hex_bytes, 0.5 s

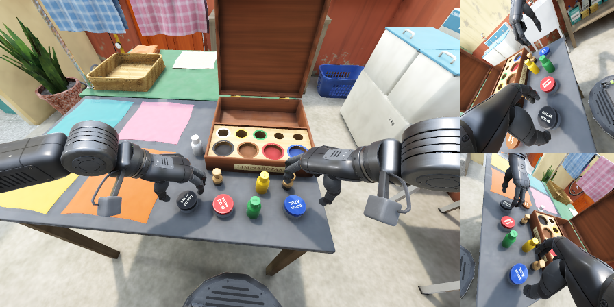R 168 363 202, 0 100 1, -70 0 71, 70, tips 15 4 124, 24 89 126, 6 90 125, -10 40 67, -21 39 60. L -125 411 217, 0 100 0, -94 0 -34, 68, tips 15 -5 124, 24 -88 126, 6 -88 125, -10 -40 66, -22 -39 59. Base. Head 5 42. Camera 1283, -1 76 65, 100 1 0

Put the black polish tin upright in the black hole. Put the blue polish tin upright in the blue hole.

8097F8A8E80680580049F8007C67F98068148008008138008008008007FF8017F38007F29558008008004A5800800800800800800800800800800800800800800800800800800800800
